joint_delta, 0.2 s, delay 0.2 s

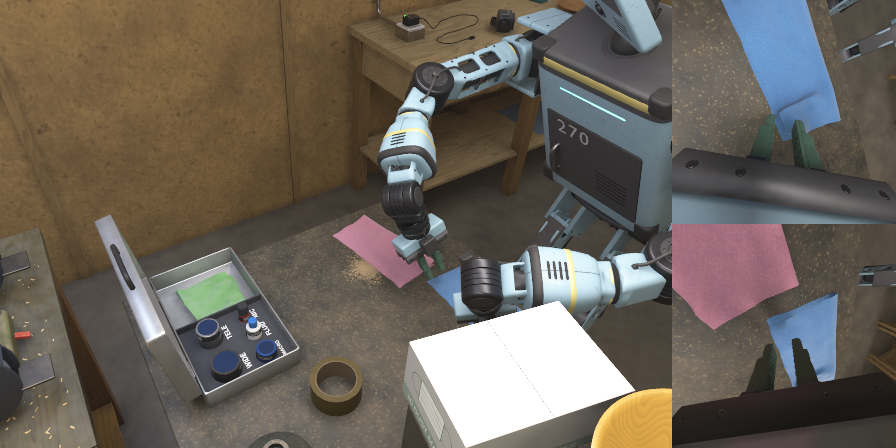R joints 112 6 -114 58 128 -71 133, 531 -4 58, -32 26 -91, -95 0 33, 22. L joints 98 25 -86 62 -79 96 -85, 531 171 59, -41 -15 -90, -79 55 27, 22. Torso joints 438. Base. Camera 1155 638 930, -38 -66 -65, -87 50 0

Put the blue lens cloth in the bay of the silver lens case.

R592552479652455587574500 L535611519703448440527500
